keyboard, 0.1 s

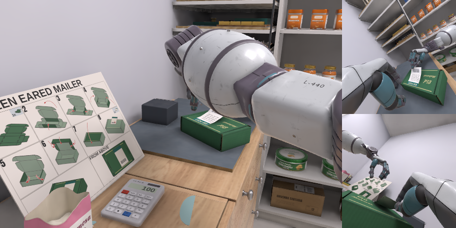R 182 307 1040, -82 49 -30, -48 -87 -11, 0, tips 21 50 152, 25 67 154, 9 55 82. L 74 232 854, 2 94 34, -8 34 -94, 38, tips 22 -29 153, 30 -87 155, 6 -87 154. Base. Camera 422, 0 31 95, 100 -1 0

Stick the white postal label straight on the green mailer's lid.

R> d1 f3 w1
